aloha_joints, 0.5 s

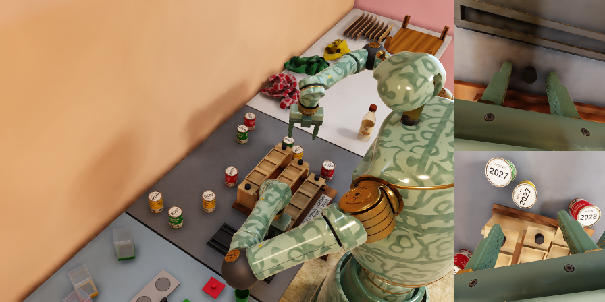R joints 100 43 -92 121 -133 109 105, 448 -172 158, 3 -6 -100, -88 -47 0, 73. L joints 67 47 -88 127 87 -103 23, 362 172 15, 0 0 -100, 100 0 0, 46. Torso joints 216. Base. Camera 38 891 1142, 41 -59 -70, -81 -58 2
[1.173, 0.819, -1.541, 2.213, 1.518, -1.793, 0.402, 0.42, 1.738, 0.758, -1.612, 2.110, -2.320, 1.905, 1.824, 0.66, 0.216, 0.000, 0.000, 0.000]

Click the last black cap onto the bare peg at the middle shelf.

[1.177, 0.816, -1.541, 2.213, 1.524, -1.796, 0.406, 0.01, 1.737, 0.758, -1.612, 2.109, -2.320, 1.905, 1.824, 0.66, 0.216, 0.000, 0.000, 0.000]
